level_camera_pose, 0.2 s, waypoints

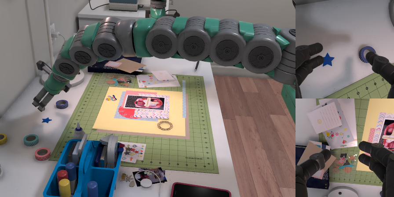R 49 452 1253, -1 100 4, 5 4 -100, 45, tips 0 -31 146, 12 30 146, -12 31 147. L -309 554 974, -45 79 41, 47 -18 86, 68, tips 0 43 143, 12 -42 144, -12 -42 144. Camera 1377, 2 49 87, 100 -4 0
R512613563499600504505504400045t500500500i500500500m500500500 L423639493455579541547482586068t500500500i500500500m500500500

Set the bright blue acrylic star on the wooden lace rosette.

Ri500501500 L423644496455579542548481586068
